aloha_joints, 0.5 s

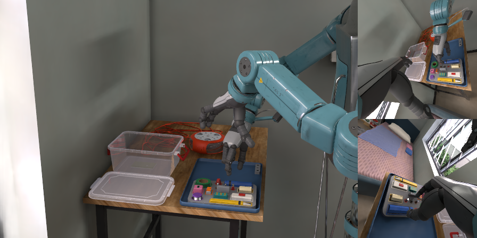R joints 54 23 -81 104 39 -54 20, 396 36 72, 1 2 -100, 47 88 2, 26, tips 15 18 125, 15 75 125, 7 43 74. L joints 32 58 -25 131 66 -74 6, 405 216 225, 0 0 -100, -71 71 0, 96, tips 15 36 106, 21 -129 107, 4 -130 108. Torso joints 323. Base. Camera 320 1250 598, 18 -94 -30, -98 -19 1
[0.553, 1.017, -0.443, 2.294, 1.147, -1.290, 0.111, 1.00, 0.015, 0.036, 0.106, 0.021, -0.129, 0.107, 0.004, -0.130, 0.108, 0.948, 0.409, -1.419, 1.820, 0.675, -0.935, 0.342, 0.27, 0.015, 0.018, 0.125, 0.015, 0.075, 0.125, 0.007, 0.043, 0.074, 0.323, 0.000, 0.000, 0.000]

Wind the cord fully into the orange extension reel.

[0.553, 1.017, -0.443, 2.294, 1.146, -1.290, 0.111, 1.00, 0.015, 0.037, 0.107, 0.021, -0.129, 0.107, 0.004, -0.131, 0.108, 0.810, 0.386, -1.331, 1.922, 0.345, -1.172, 0.729, 0.27, 0.015, 0.018, 0.125, 0.015, 0.075, 0.125, 0.007, 0.043, 0.074, 0.323, 0.000, 0.000, 0.000]
